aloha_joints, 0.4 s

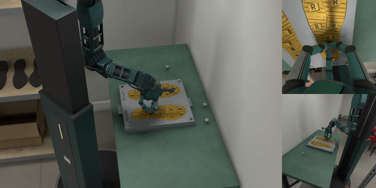R joints 83 -10 110 41 -100 94, 180 -221 66, 1 0 -100, -98 -19 -1, 11, tips 0 -13 153, 12 7 152, -12 7 152. Torso joints 844. Base. Camera -733 -1008 1339, 52 49 -70, 68 -73 0
[1.446, -0.182, 1.923, 0.715, -1.743, 1.632, 0.07, 0.000, -0.013, 0.153, 0.012, 0.007, 0.152, -0.012, 0.007, 0.152, 0.844, 0.000, 0.000, 0.000]

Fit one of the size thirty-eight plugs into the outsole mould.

[1.445, -0.174, 1.903, 0.717, -1.747, 1.625, 0.00, 0.000, -0.005, 0.149, 0.004, 0.002, 0.147, -0.003, 0.001, 0.147, 0.844, 0.000, 0.000, 0.001]
